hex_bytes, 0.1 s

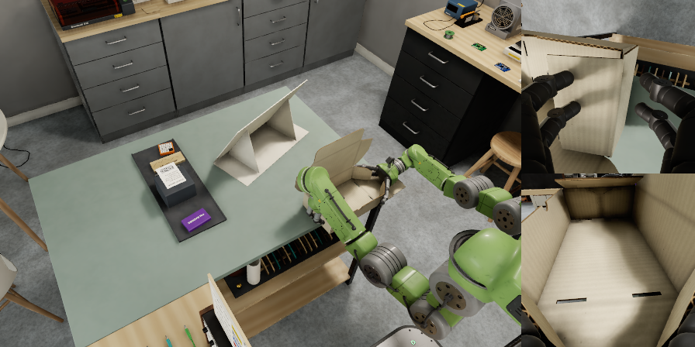R 408 1183 982, -85 22 -47, -49 0 87, 126, tips 18 -97 131, 18 99 131, -18 89 137, -18 -91 136. L 244 1125 830, 31 92 23, -75 39 -54, 66, tips 18 39 147, 18 -43 147, -18 -39 147, -18 39 147. Base. Camera 2075, 1 75 67, 100 -1 0

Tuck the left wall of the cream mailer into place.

7FE8017FB8008008000008008008008008008008008008008008008007FF8008087DD8018096EC800800800800814800800800800800800800800800800
